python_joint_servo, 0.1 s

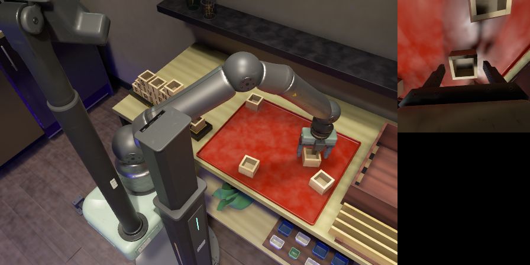R joints 132 53 1 81 -1 46 -71, -357 -461 828, 1 0 -100, -86 -52 -1, 84. Torso joints 525. Base. Camera -509 296 1795, 44 -47 -76, -78 -62 -7
arm.servo_j([2.297, 0.922, 0.023, 1.422, -0.021, 0.806, -1.241])
arm.gripper.move(0.084)
torso.move(0.525)
base.move(0.000, 0.000, 0.000)

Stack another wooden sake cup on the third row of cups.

arm.servo_j([2.297, 0.935, 0.022, 1.423, -0.020, 0.789, -1.241])
